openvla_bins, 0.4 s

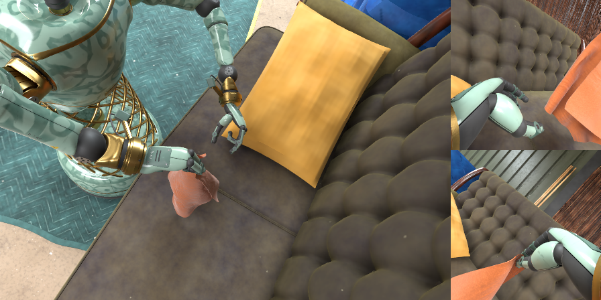R -53 37 609, 46 35 82, 88 -4 -48, 0, tips 13 35 105, 14 46 106, 5 38 53. L -5 -14 856, -51 86 3, -83 -50 26, 29, tips 13 -11 104, 13 -67 105, 5 -37 63. Camera 1317, 12 -40 -91

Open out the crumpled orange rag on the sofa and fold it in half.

130 108 112 130 133 130 0 128 128 128 128 128 128 128 128 128 129 127 128 122 124 130 90 128 128 128 128 128 128 128 128 128
